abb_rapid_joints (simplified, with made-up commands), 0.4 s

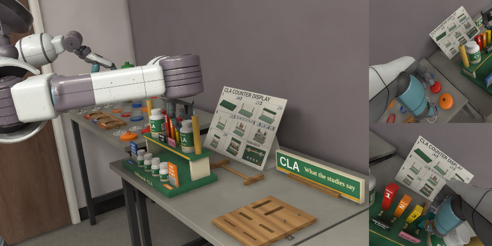R joints 116 33 -102 112 51 -77 89, 715 -5 204, 1 -1 -100, 100 -3 1, 5, tips 22 39 153, 25 73 155, 9 56 78. L joints 118 91 -87 120 84 -62 17, 594 456 331, 0 0 -100, -97 25 0, 48, tips 22 -23 153, 34 -92 155, 9 -92 154. Torso joints 482. Base. Camera -136 -1506 744, 47 83 -29, 85 -52 -10
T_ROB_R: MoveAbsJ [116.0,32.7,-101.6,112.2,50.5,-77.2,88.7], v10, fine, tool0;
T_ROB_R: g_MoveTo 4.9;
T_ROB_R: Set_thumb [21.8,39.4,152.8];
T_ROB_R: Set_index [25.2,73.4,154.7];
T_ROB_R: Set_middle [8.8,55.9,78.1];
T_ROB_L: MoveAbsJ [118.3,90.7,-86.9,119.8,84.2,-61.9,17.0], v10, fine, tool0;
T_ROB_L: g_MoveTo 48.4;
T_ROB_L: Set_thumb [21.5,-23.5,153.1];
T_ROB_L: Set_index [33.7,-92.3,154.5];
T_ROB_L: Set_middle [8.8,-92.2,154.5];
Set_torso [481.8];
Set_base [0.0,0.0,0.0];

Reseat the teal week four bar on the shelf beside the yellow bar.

T_ROB_R: MoveAbsJ [115.3,32.1,-102.0,111.9,49.7,-78.0,89.6], v30, fine, tool0;
T_ROB_R: g_MoveTo 0.0;
T_ROB_R: Set_thumb [25.9,61.2,145.8];
T_ROB_R: Set_index [27.2,52.3,146.8];
T_ROB_R: Set_middle [8.8,55.9,78.0];
T_ROB_L: g_MoveTo 48.8;
T_ROB_L: Set_thumb [21.9,-23.1,153.1];
T_ROB_L: Set_index [33.1,-92.7,154.5];
T_ROB_L: Set_middle [8.8,-92.8,154.4];
Set_base [0.0,0.1,0.0];
